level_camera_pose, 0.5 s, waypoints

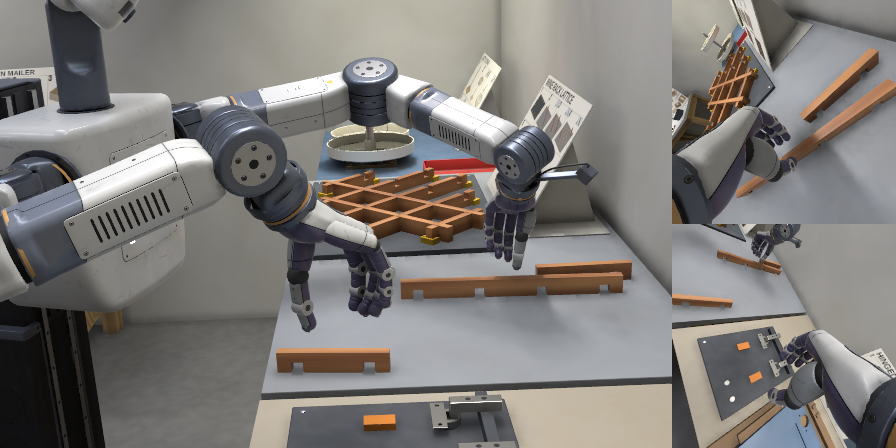R -24 374 896, 0 100 0, 80 0 60, 50, tips 15 14 125, 21 79 126, 4 79 125, -12 80 122, -27 82 109. L 275 531 1455, -10 99 -5, -10 -6 -99, 27, tips 15 -26 124, 21 -67 125, 4 -68 125, -13 -68 122, -28 -71 110. Base. Camera 598, -2 30 95, 100 6 0
R494593474500600500580500560050t500500500i500500500m500500500r500500500l500500500 L569633614490599495490494401027t500500500i500500500m500500500r500500500l500500500 B500500500

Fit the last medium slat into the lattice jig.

Rr500501500 L569644613490599495490494401027t500501500
